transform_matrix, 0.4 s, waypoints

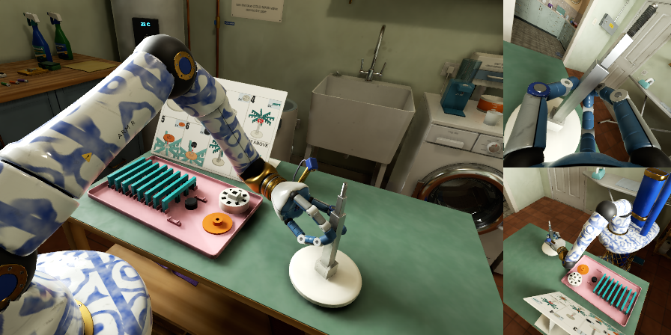R 524 -153 139, -10 -100 -2, -99 10 5, 11, tips 0 -23 146, 1 7 145, -8 7 142. Camera 128 -316 514, 61 60 -53, 73 -68 8
matrix: 0.045 -0.994 -0.098 0.524 -0.023 0.097 -0.995 -0.153 0.999 0.047 -0.018 0.139; gripper: 0.011; thumb: 0.000 -0.023 0.146; index: 0.001 0.007 0.145; middle: -0.008 0.007 0.142

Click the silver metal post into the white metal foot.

matrix: 0.077 -0.992 -0.099 0.524 -0.046 0.096 -0.994 -0.153 0.996 0.081 -0.039 0.130; gripper: 0.020; thumb: 0.000 0.006 0.130; index: -0.026 -0.015 0.115; middle: 0.016 -0.009 0.121
